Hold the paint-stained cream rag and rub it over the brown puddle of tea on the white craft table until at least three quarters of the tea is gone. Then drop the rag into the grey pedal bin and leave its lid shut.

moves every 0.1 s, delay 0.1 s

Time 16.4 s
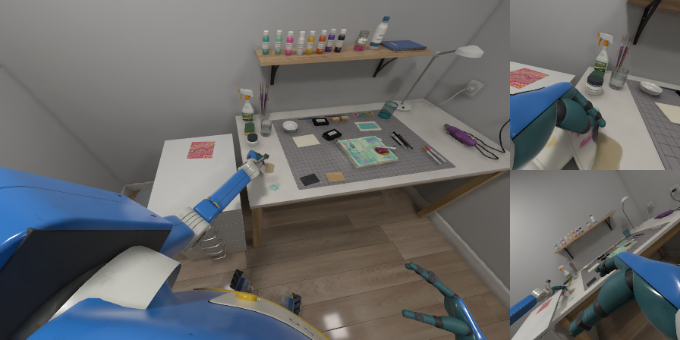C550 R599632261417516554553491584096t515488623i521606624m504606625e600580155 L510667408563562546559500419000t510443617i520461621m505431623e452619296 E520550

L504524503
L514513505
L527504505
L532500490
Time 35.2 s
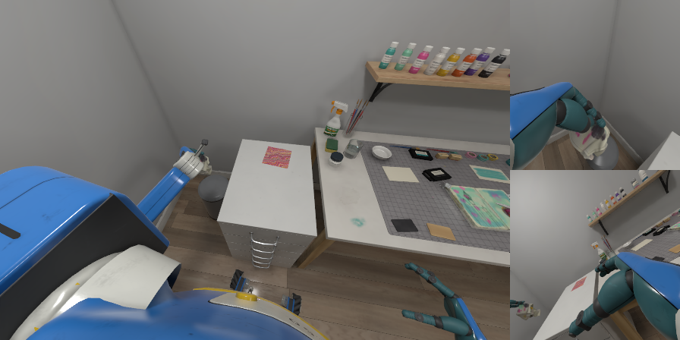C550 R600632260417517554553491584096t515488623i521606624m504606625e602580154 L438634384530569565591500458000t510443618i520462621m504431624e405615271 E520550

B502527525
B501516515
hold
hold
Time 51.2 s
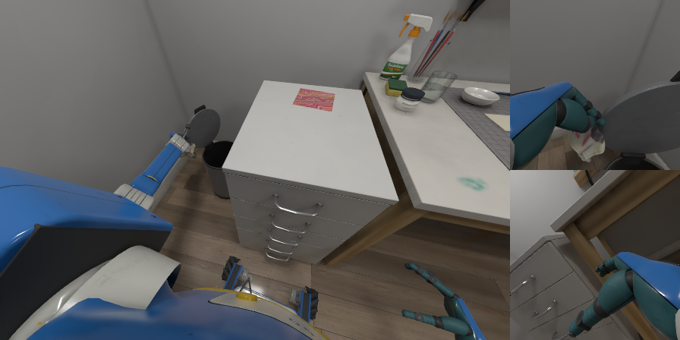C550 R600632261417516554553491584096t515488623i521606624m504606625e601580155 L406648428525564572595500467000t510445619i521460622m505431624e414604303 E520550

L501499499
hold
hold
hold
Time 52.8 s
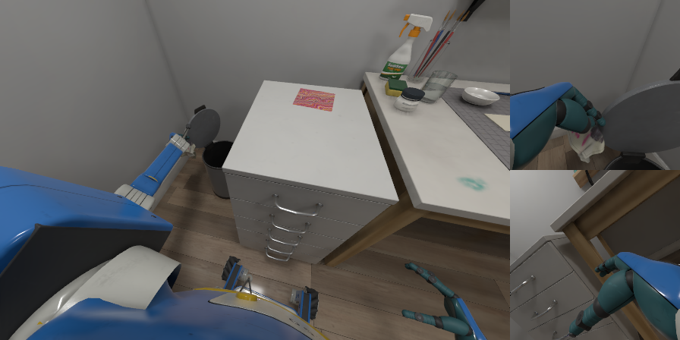C550 R600632261417516554553491584096t515488623i521606624m504606625e601580155 L406648428525564572595500468000t510445619i521460622m505431624e414604303 E520550

L506498491
L514497482
L524495479
L532493482t507497500i499504498
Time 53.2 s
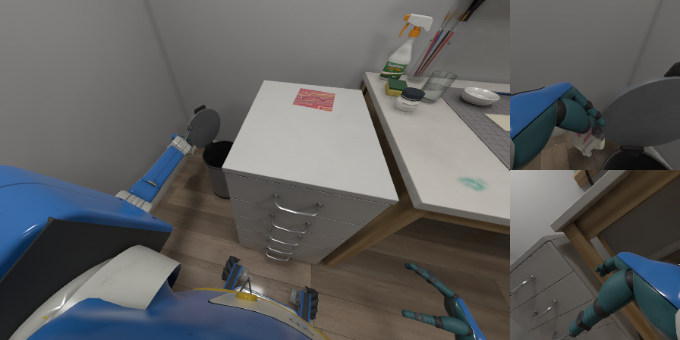C550 R600632261417517554553491584096t515488623i521606624m504606625e601580155 L412647422525565572595500468000t510445619i521460622m505431624e413608297 E520550

L540494489t507494498i499506497m500502500e509510494
L542494498t507491496i498508496m500503499e515507504
L543495509t507492496e523503514
L540497517t507499500i500504498m499500500e529498521
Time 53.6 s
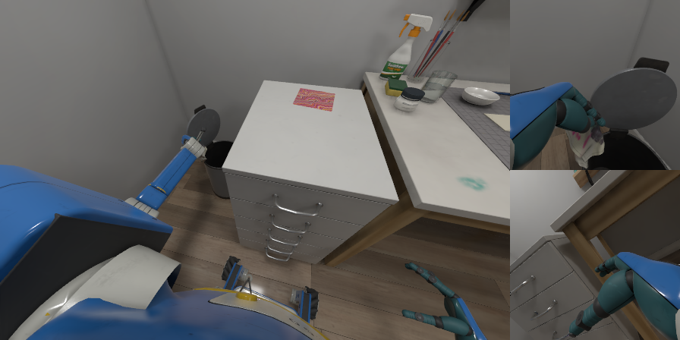C550 R600632261417516554553491584096t515488623i521606624m504606625e601580155 L429645421525564572595500468000t510445619i520460622m505432624e419611298 E520550

L537498523e532493526
L534499525
L527499522t506497499
L520499516t507494497i498505497m501502499
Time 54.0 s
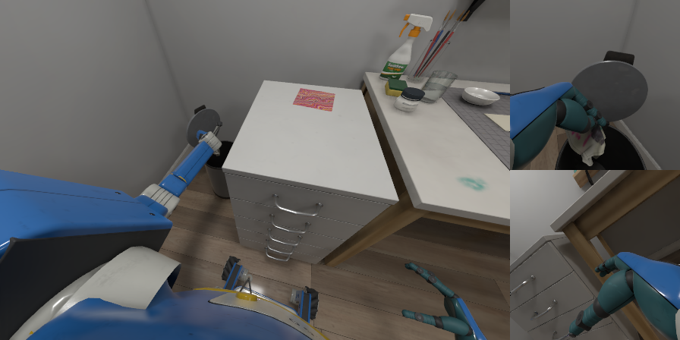C550 R600632261417516554553491584096t515488623i521606624m504606625e601580155 L443645431525564572595500467000t510445619i521460622m504431624e432608309 E520550

L509499508t506495498m501501499
L503498502t506500501i499502499m501500500
Li499501500
hold
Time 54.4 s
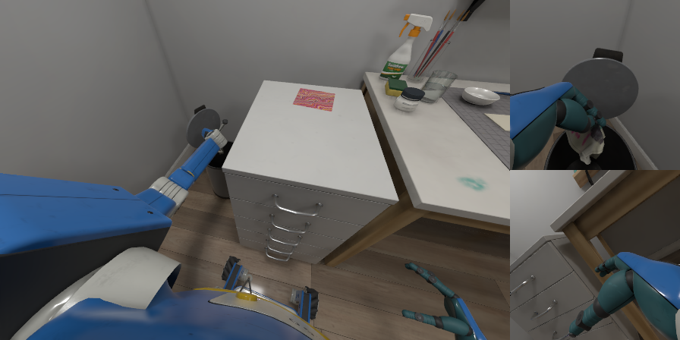C550 R600632261417516554553491584096t515488623i521606624m504606625e601580155 L446645433525564572595500468000t510445619i521459622m505431624e435606311 E520550

Lt506499500
L499499500i499504498
hold
hold
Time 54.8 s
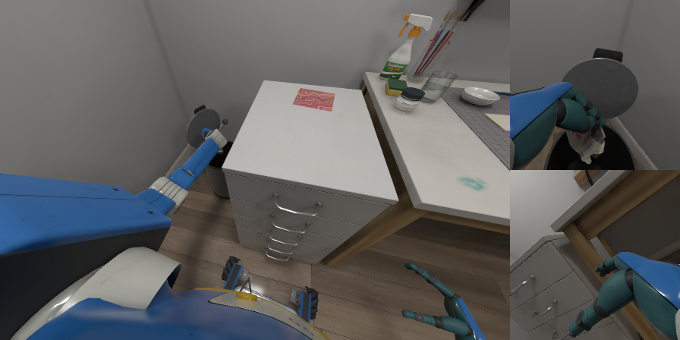C550 R600632261417516554553491584096t515488623i521606624m504606625e601580155 L446646433525565572595500468000t510446619i521459622m505431624e435606311 E520550

Lm499500500
hold
hold
hold
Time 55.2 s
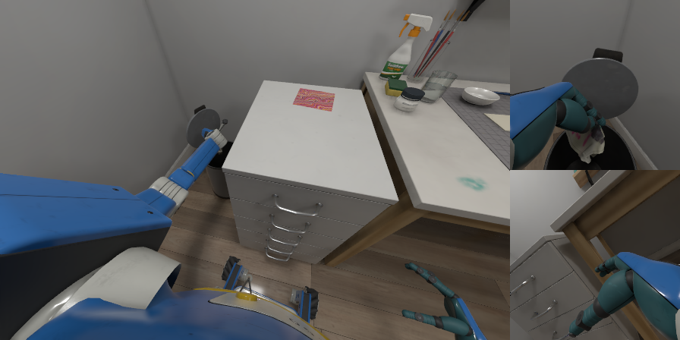C550 R600632261417516554553491584096t515488623i521606624m504606625e601580155 L446646434525564572595500468000t510446619i521459622m504431624e435606311 E520550

hold
hold
hold
hold
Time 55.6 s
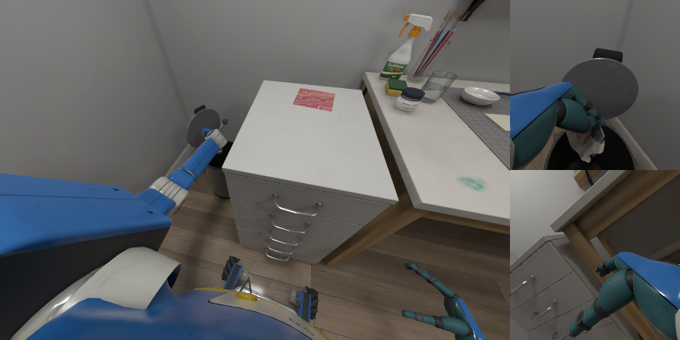C550 R600632261417516554553491584096t515488623i521606624m504606625e601580155 L446646434525564572595500468000t510446619i521459622m504431624e435606311 E520550

hold
hold
hold
hold
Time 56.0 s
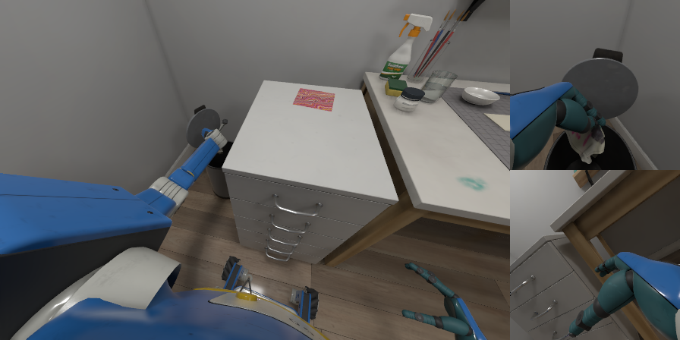C550 R600632261417516554553491584096t515488623i521606624m504606625e601580155 L446646434525564572595500468000t510446619i521459622m504431624e435606311 E520550

hold
hold
Lt506503501i500499500m500498500
Lt504523505i502481505m500490501
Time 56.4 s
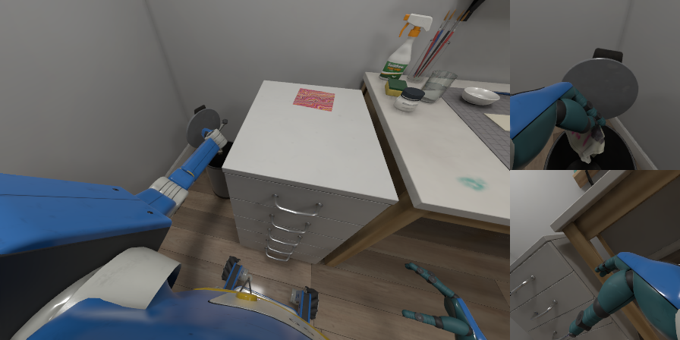C550 R600632261417516554553491584096t515488623i521606624m504606625e601580155 L446646434525564572595500468000t510447619i521459622m504431624e435606311 E520550

Lt504541506i503461505m500482501
Lt501544504i503456504m500483501
Lt503530500i499470499
Li498484497
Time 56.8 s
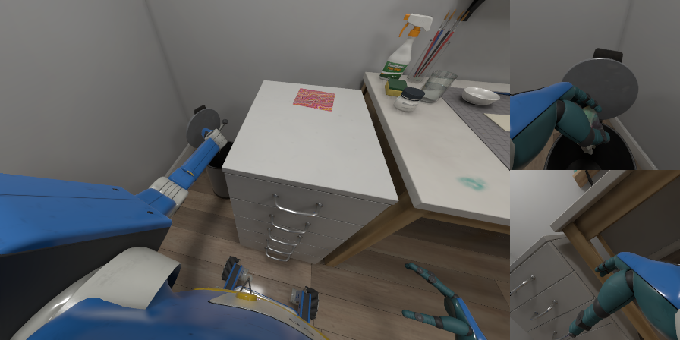C550 R600632261417516554553491584096t515488623i521606624m504606625e601580155 L446646434525564572595500468055t512486625i524421628m504413626e435606311 E520550

hold
Li499497499
Lt500501500
hold
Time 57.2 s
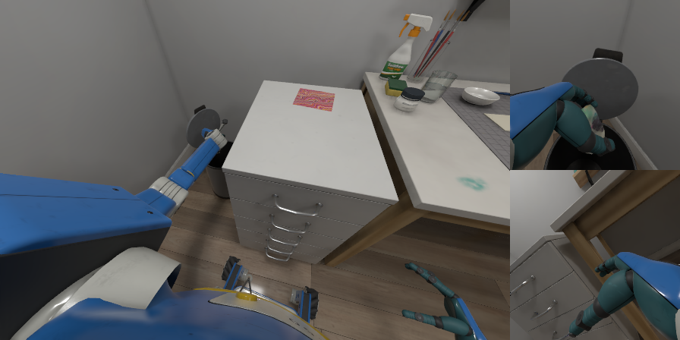C550 R600632261417516554553491584096t515488623i521606624m504606625e601580155 L446646434525564572595500468069t515495624i521411625m504411626e435606311 E520550

hold
hold
hold
hold
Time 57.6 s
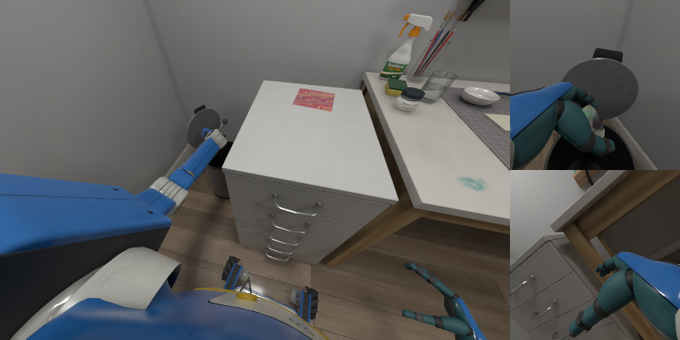C550 R600632261417516554553491584096t515488623i521606624m504606625e601580155 L446646434525564572595500468070t515496624i521411625m504411626e435606311 E520550

hold
hold
hold
hold
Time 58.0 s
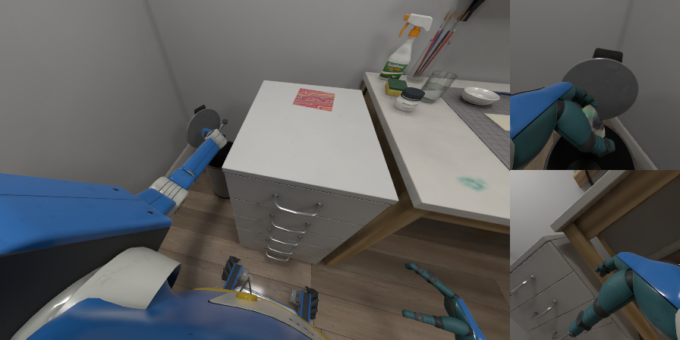C550 R600632261417516554553491584096t515488623i521606624m504606625e601580155 L446646434525564572595500468070t515496624i521411625m504411626e435606311 E520550

hold
hold
hold
hold
